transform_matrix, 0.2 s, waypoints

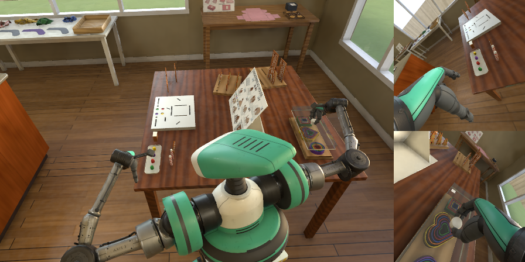R 419 -715 132, 1 1 -100, 92 -39 1, 24, tips 16 27 124, 24 66 126, 6 65 125, -10 43 56, -22 42 51. L 421 302 198, 0 0 -100, -100 8 0, 96, tips 16 11 123, 23 -102 125, 6 -105 125, -10 -40 66, -21 -39 60. Base. Camera -302 279 1033, 69 -26 -68, -38 -92 -3
right matrix: 0.391 0.920 0.009 0.419 0.920 -0.391 0.007 -0.715 0.010 0.005 -1.000 0.132; gripper: 0.024; thumb: 0.016 0.027 0.124; index: 0.024 0.066 0.126; middle: 0.006 0.065 0.125; ring: -0.010 0.043 0.056; little: -0.022 0.042 0.051
left matrix: -0.076 -0.997 -0.001 0.421 -0.997 0.076 -0.002 0.302 0.002 0.001 -1.000 0.198; gripper: 0.096; thumb: 0.016 0.011 0.123; index: 0.023 -0.102 0.125; middle: 0.006 -0.105 0.125; ring: -0.010 -0.040 0.066; little: -0.021 -0.039 0.060
base: 0.000 0.000 0.000

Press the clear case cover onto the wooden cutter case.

right matrix: 0.391 0.920 0.008 0.416 0.920 -0.392 0.006 -0.718 0.008 0.005 -1.000 0.119; gripper: 0.009; thumb: 0.017 0.042 0.120; index: 0.022 0.057 0.123; middle: 0.006 0.058 0.123; ring: -0.011 0.043 0.056; little: -0.021 0.042 0.051
left matrix: -0.076 -0.997 -0.002 0.421 -0.997 0.076 -0.003 0.303 0.003 0.001 -1.000 0.198; index: 0.024 -0.103 0.125; ring: -0.010 -0.040 0.065; little: -0.021 -0.039 0.059
